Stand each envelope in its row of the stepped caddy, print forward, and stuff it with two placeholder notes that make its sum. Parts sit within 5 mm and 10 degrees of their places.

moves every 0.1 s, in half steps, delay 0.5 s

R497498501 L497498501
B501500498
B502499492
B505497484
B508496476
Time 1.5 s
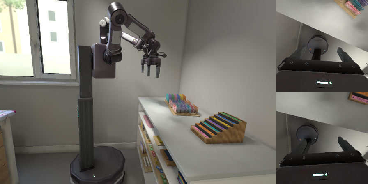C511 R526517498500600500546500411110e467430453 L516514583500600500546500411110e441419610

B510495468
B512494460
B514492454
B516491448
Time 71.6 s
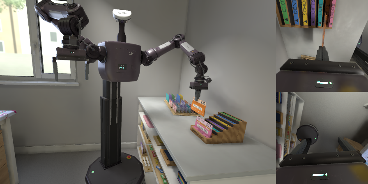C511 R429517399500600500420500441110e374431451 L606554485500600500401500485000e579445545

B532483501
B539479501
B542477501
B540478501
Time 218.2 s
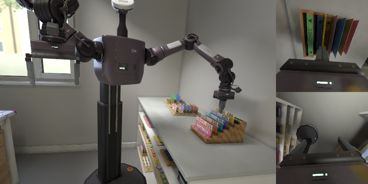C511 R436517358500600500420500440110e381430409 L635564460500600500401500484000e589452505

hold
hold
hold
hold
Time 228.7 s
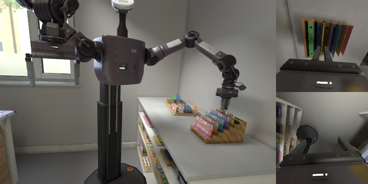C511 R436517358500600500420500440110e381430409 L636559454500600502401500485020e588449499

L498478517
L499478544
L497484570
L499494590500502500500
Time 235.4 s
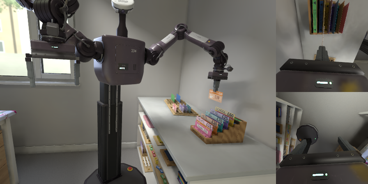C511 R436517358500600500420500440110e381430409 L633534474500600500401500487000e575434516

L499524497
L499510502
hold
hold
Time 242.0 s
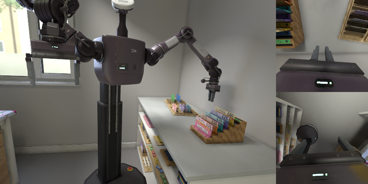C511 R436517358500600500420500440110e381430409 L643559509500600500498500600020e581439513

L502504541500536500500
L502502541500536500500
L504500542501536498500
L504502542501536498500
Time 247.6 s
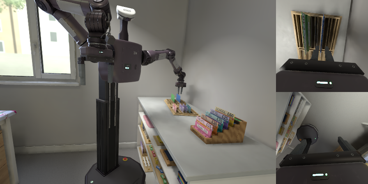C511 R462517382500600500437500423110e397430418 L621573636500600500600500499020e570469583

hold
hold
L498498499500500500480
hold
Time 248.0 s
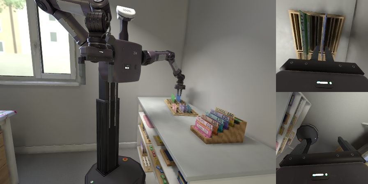C511 R462517382500600500437500423110e397430418 L620580636500600500600500499020e570473584

hold
hold
L496496500
hold
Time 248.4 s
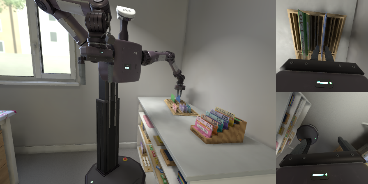C511 R462517382500600500437500423110e397430418 L620581636500600500600500499020e569473585

hold
hold
hold
hold
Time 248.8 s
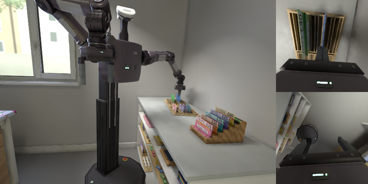C511 R462517382500600500437500423110e397430418 L620581636500600500600500499000e569474585

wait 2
L496484500
L495466497e497470496
L495442491e499452488
L496422485
L500422471
L501436461
L500456462500494500500
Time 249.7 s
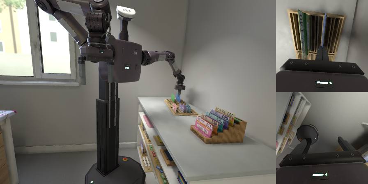C511 R462517382500600500437500423110e397430418 L620580636500600500600500499000e569472584

L501472470500486500500
L501480476500476500500
L501484476498468499500
L499486475498464499500
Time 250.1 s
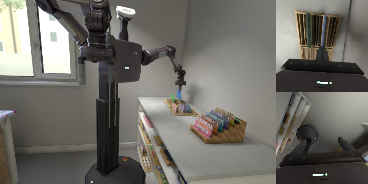C511 R462517382500600500437500423110e397430418 L620566633500600500600500499000e570460580

L500484473500462500500
L501484470500462500500
L502486468500464500500
L500486469500464500500
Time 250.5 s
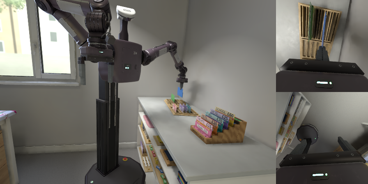C511 R462517382500600500437500423110e397430418 L621558625500600501600500510000e569452574

L500486467500464500500
L500488462500462500500
L501486461500462500500
L502488459500464500500
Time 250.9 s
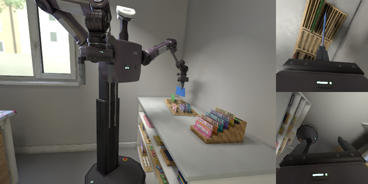C511 R462517382500600500437500423110e397430418 L621556620500600500593500538000e568446572

L501488456500464500500
L501488456498462499500
L501488456498462499500
L501490456500464500500
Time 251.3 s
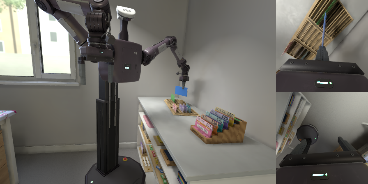C511 R462517382500600500437500423110e396430418 L622553612500600500578500562000e566442569

L504488455500464500500
L502488454500462500500
L502488454500462500500
L501488456500464500500
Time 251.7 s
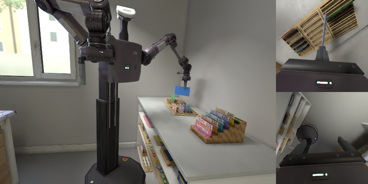C511 R462517382500600500437500423110e396430418 L623551603500600500557500582000e564437567

L501490456500464500500
L502490454500462500500e489496513
L502488454500462500500e488502525
L503488457500464500500
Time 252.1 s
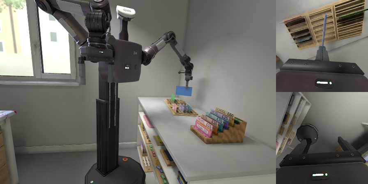C511 R462517382500600500437500423110e396430418 L624549593500600500532500595000e562434565

L503488457500464500500e497504512
L502488454500462500500e498508517
L502490454500462500500
L501490456500464500500
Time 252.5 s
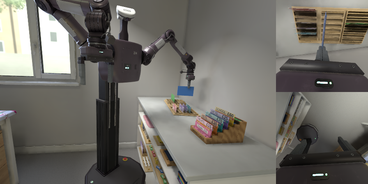C511 R462517382500600500437500423110e396430418 L625547583500600500503500600000e560432566

L501490456500464500500
L501488456500464500500
L501488456500462500500
L501490456498462499500
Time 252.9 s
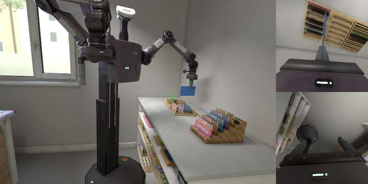C511 R462517382500600500437500423110e396430418 L627545573500600500475500597000e558433570

L503490457498464499500
L503488457500464500500
L503488457500462500500
L502490459500462500500
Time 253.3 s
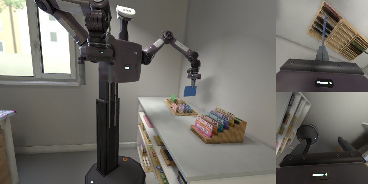C511 R462517382500600500437500423110e396430418 L628543563500600500449500586000e559434570

L501492461500464500500
L499492464500464500500
L500492467500462500500
L501492470500462500500
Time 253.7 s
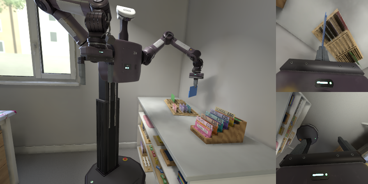C511 R462517382500600500437500423110e396430418 L629540552501600500424501565000e561435569

L500492471498464499500
L500494473498464499500
L501494476500462500500
L500494478500462500500
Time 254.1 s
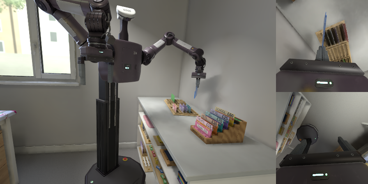C511 R462517382500600500437500423110e396430418 L630539544501600500410500544000e562436568

L500496478500464500500
L500496478500470500500
L501496474500478500500
L501496461
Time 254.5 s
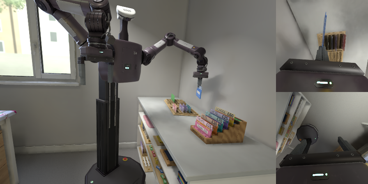C511 R462517382500600500437500423110e396430418 L630538538501600500401501516000e564438567

L501496452
L501500461498500499500
L501506476
L500504491
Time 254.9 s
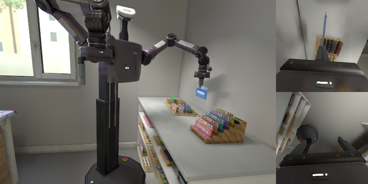C511 R462517382500600500437500423110e396430418 L631537533501600500401501490000e566440566

L498500499500500500500
hold
hold
hold
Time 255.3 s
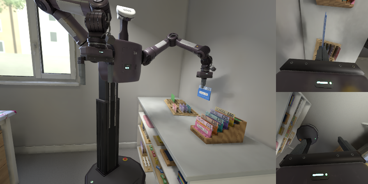C511 R462517382500600500437500423110e396430418 L632537524501600500401501485000e569440560

hold
L498498504
L500500504
hold
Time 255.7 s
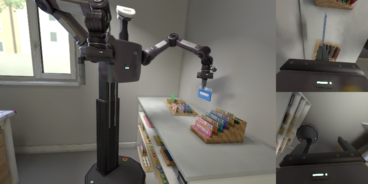C511 R462517382500600500437500423110e396430418 L632538522501600500401501485000e569440559

L497498501
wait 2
B502498500
B509492500
B519484500
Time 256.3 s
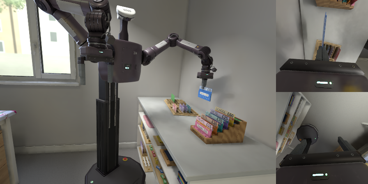C511 R462517382500600500437500423110e396430418 L632538523501600500401501485000e570440559

B528476500
B536469500
B542464500
B545461500
B546459500
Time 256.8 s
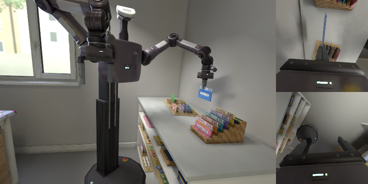C511 R463516379500600499437500423110e397430413 L633538519501600499401501485000e571440554

B546460501
B544463501
B539467500
B532472500
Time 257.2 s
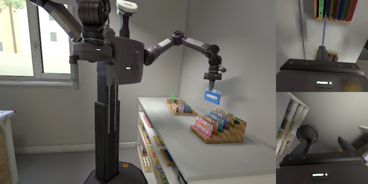C511 R467517353500600500437500423110e402430390 L637538494501600500401501485000e575440531

B524478500
B515486500
B506495500
hold
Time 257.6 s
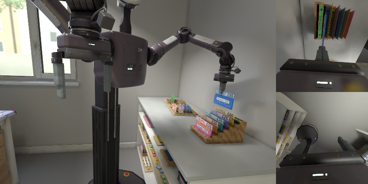C511 R471517331500600500437500423110e405430370 L641538472501600500401501485000e578440512

hold
hold
hold
hold
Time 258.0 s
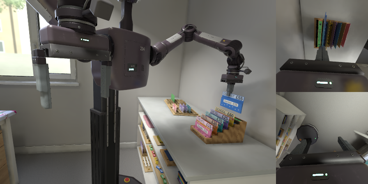C511 R473517318500600501437501423110e407430356 L643538459501600500401501485000e580440497

hold
hold
hold
hold
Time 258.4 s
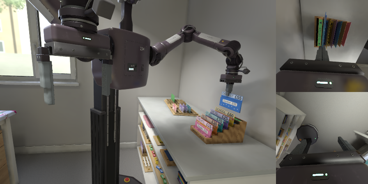C511 R473517320500600500437500423110e407430355 L643538461501600500401500484000e580440497

hold
hold
hold
hold
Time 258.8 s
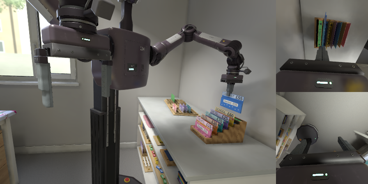C511 R473517319500600500437500423110e407430355 L643538460501600500401501485000e580440497

hold
hold
hold
hold
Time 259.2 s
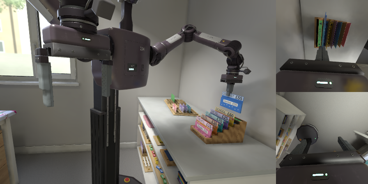C511 R473517319500600500437500423110e407430355 L643538460501600500401501485000e580440497

hold
hold
hold
L496508503
L496520503
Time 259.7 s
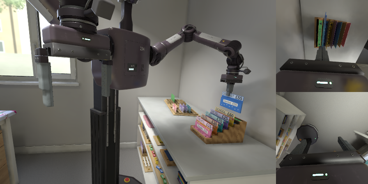C511 R473517319500600500437500423110e407430355 L643538460501600500401501485000e580440497

L497536505
L497548507
L497546505
L498538504
L497534501500500500500
L499532502
